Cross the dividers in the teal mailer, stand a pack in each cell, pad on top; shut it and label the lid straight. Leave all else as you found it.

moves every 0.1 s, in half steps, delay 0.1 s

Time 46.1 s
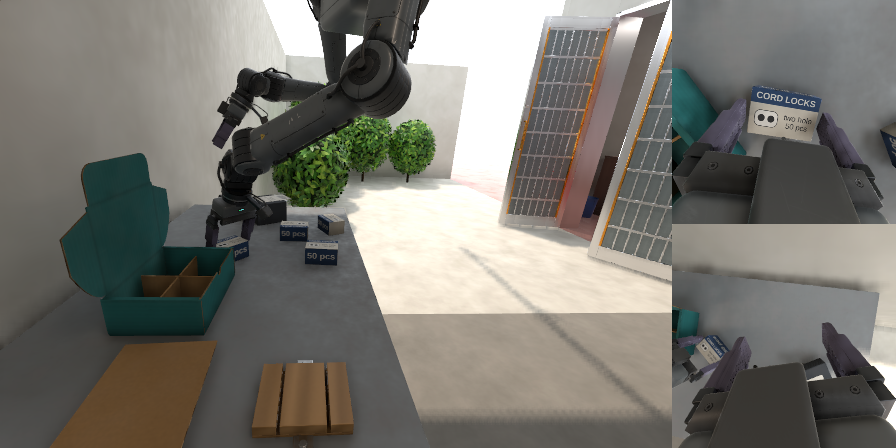C519 R408525500451585481463500593094e502480571 L433582438475595519560500580094e515486389

L500500500500500500487
hold
hold
hold
hold
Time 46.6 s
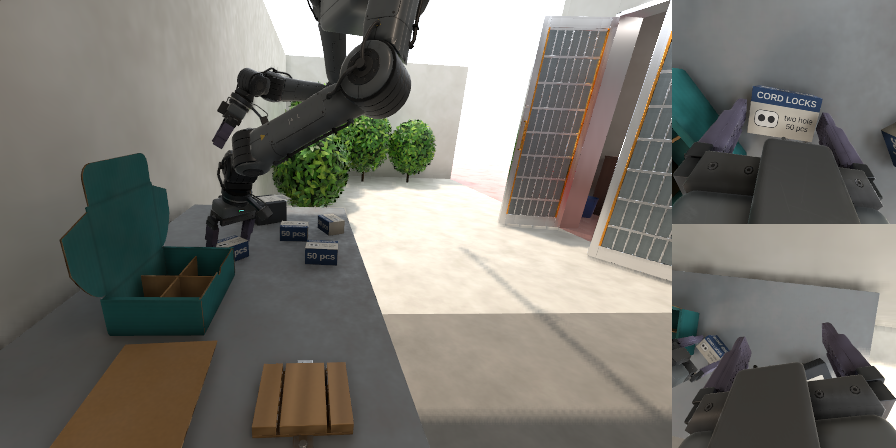C519 R408525499451585481463500593094e502480571 L433582438475595519560500580086e515486389

hold
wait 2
L499478502
L499452502500498500500
L501430498500494500500
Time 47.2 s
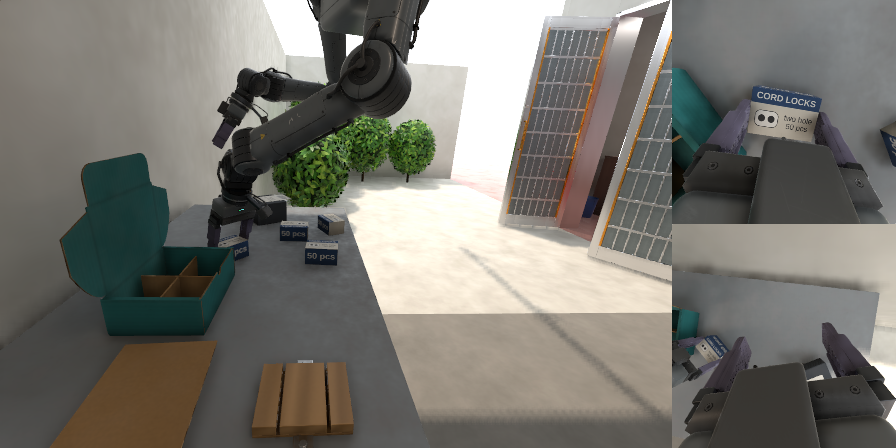C519 R408525500451585481463500593094e502480571 L433580438475595519560500580083e515486388

L502414497500492500500
L504406491500492500500e523498487
L507406478500488500500e525498488
L519426455500482500500
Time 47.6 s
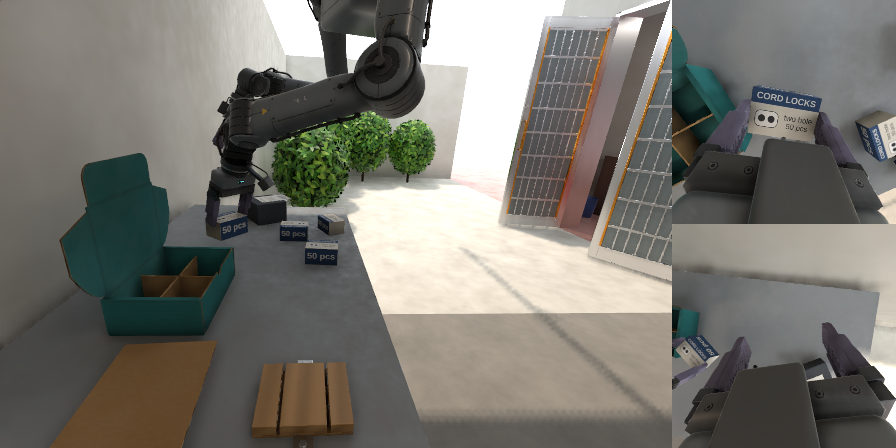C519 R408525500451585480463500593094e502480570 L434560436474595517555500584083e522486385

L530452431500476500500
L535482413501474498500
L533504406501476498500
L523514402500476500500
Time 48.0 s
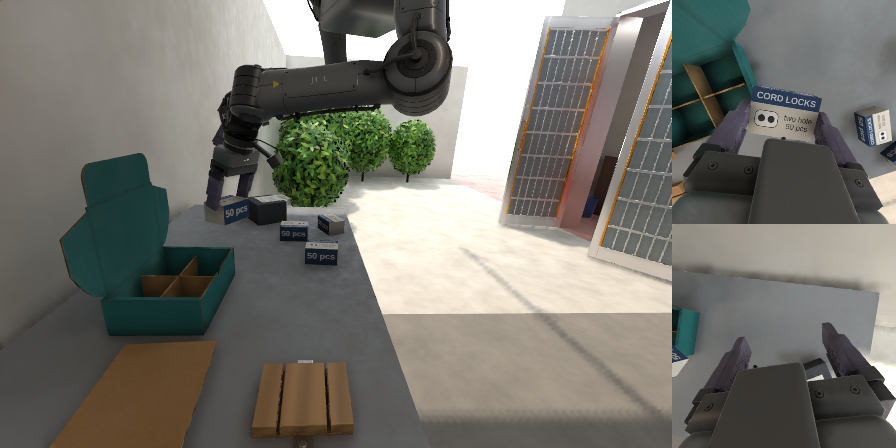C519 R408525499451585480463500593094e502480570 L439551423472595513541500591083e531484380

L510516400500476500500
L490516401500478500500
L471516405500478500500
L452514411498476499500
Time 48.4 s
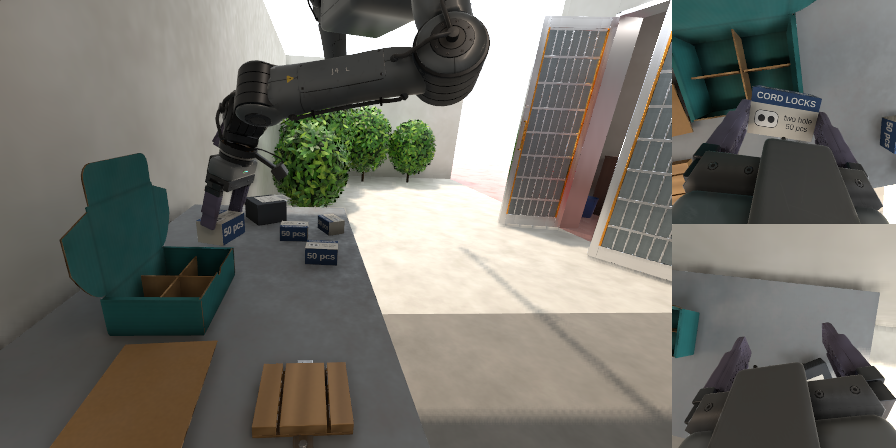C519 R408525499451585480463500593094e502480570 L441555399470595508523499597083e536480373

L439514419498476499500
L428514429499476502500
L426512435499476502500
L431510445500480500500
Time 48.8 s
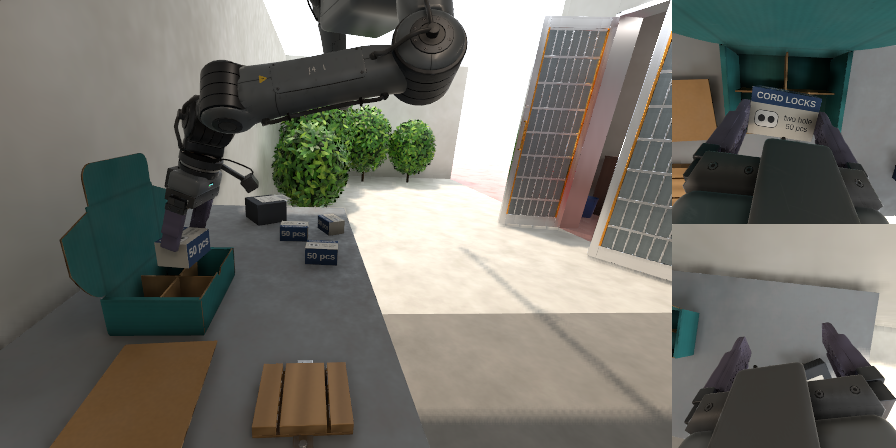C519 R408525499451585481463500593094e502480571 L427558382469595502504500600083e524481373

L442506458500484500500
L468504476
hold
hold
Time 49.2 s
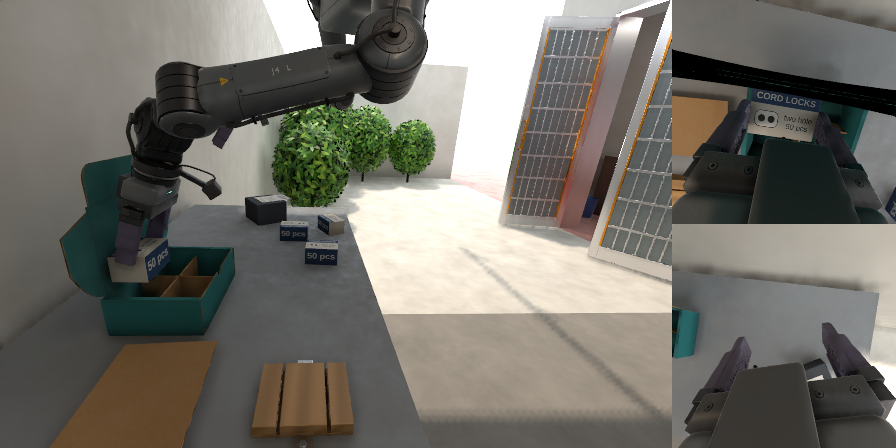C519 R408525499451585481463500593094e502480571 L417560374469595499495499600083e516480374

L500498500500498500500
hold
hold
L504518501499502502500
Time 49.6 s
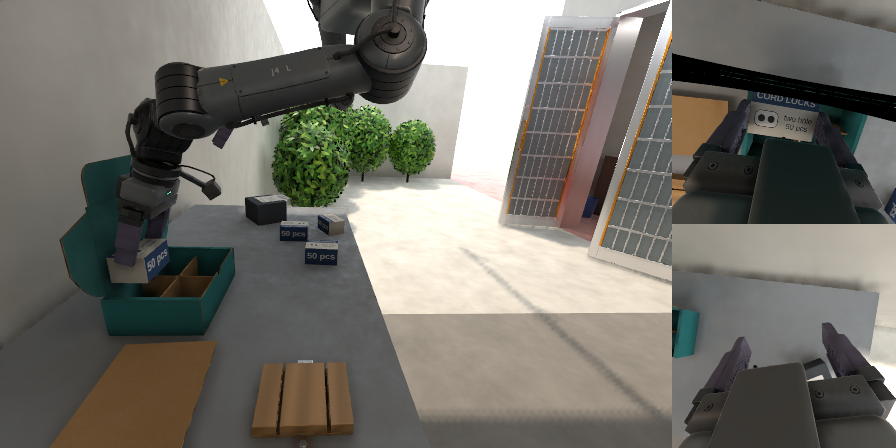C519 R408525499451585481463500593094e502480570 L417559374469595499494499600083e516480374

L507536500498502503500
L507544500
L502540501
L498532503
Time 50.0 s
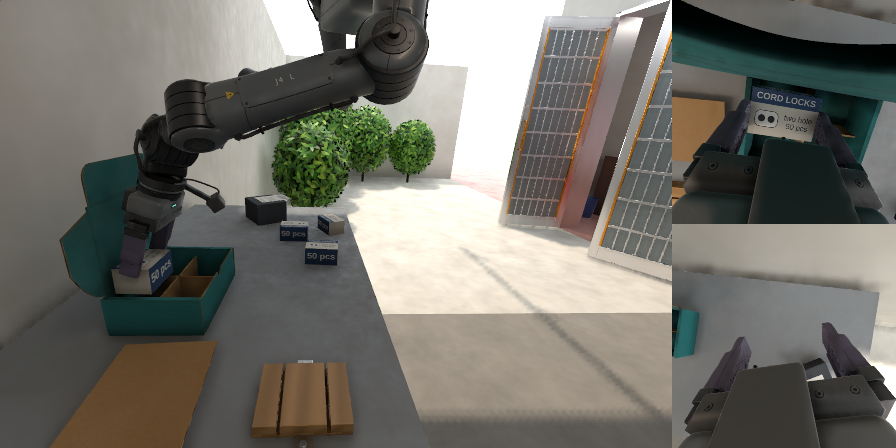C519 R408525500451585481463500593094e502480570 L418566374468595498495500600083e517481375

L500526507
L501524506
L501522503
L499520502
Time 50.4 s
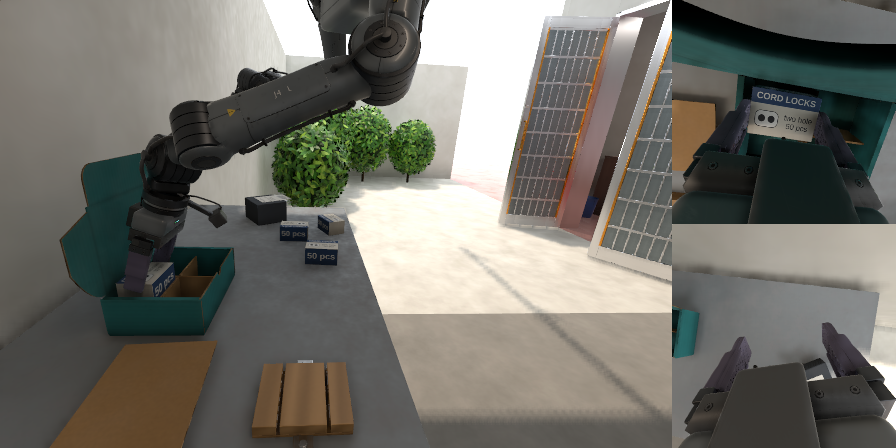C519 R408525500451585481463500593094e502480570 L418572375468595498495500600083e515481376

L498518499
L500512500
hold
hold
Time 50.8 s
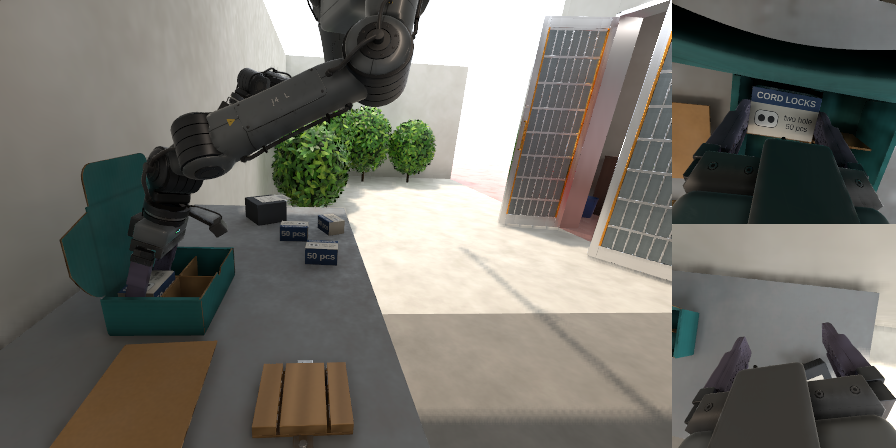C519 R408525499451585481463500593094e502480571 L418576375468595498495500600083e513481377

hold
L500500500500500500503
hold
L500488500
L500468500
L510458507500504500500
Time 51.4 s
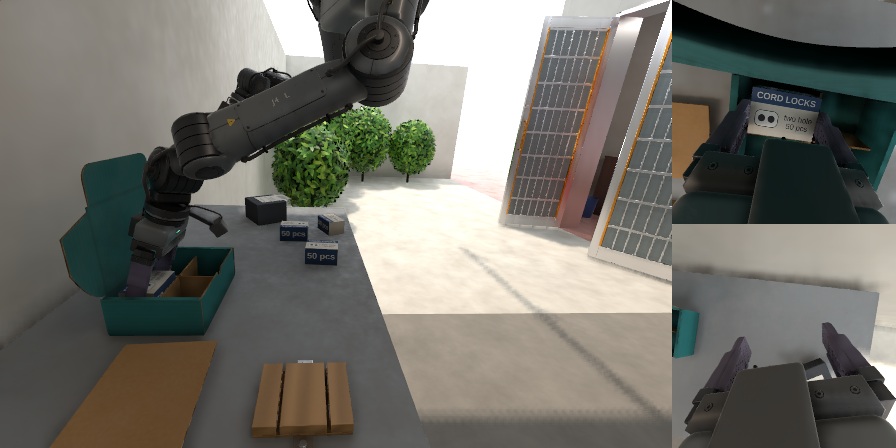C519 R408525500451585481463500593094e502480570 L418575376468595498495500600086e513481377

L527460524500512500500
L548472543500528500500
L566488560500548500500
L576498569500556500503
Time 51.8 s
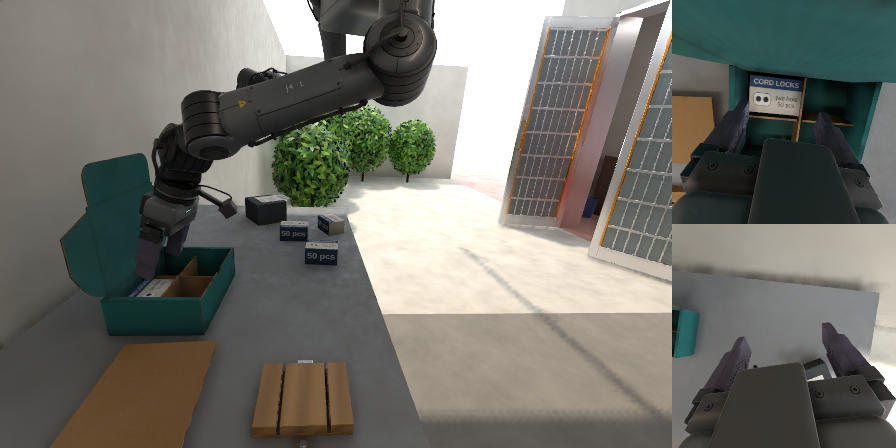C519 R408525499451585480463500593094e502480570 L423567380467595501506501600086e522481374

L581502572501554498500
L585504575501554498500e541482475
L583504574500552500500
L584502572500552500500
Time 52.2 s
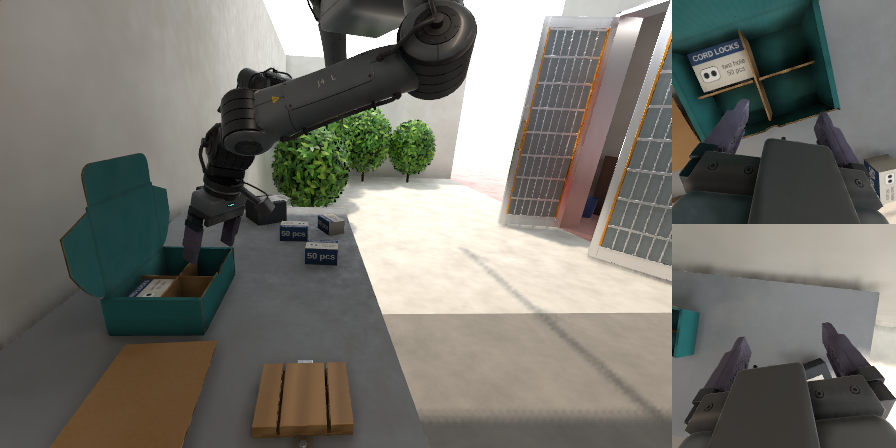C519 R408525499451585480463500593094e502480570 L443567398472595515550501587089e535477368

L585502575501552498500
L585504575501552498500
L584504572500552500500
L586504573500550500503
